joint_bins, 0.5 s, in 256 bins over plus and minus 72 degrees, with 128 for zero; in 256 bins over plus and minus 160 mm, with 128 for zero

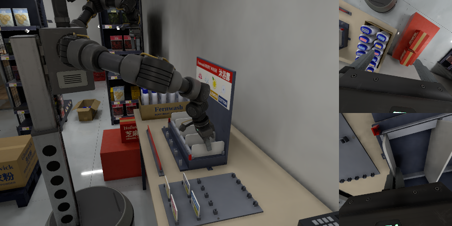R joints 78 61 -103 88 -52 -16 126, 544 -503 87, 29 -6 -96, 22 98 0, 3. L joints -39 142 51 103 -78 36 145, 493 343 449, 0 0 -100, 0 100 0, 110. Torso joints 789. Base. Camera 25 -1207 607, 39 84 -38, 90 -43 -1

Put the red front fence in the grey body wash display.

128 128 128 128 128 128 128 38 128 128 128 128 128 128 128 255 128 128 128 128
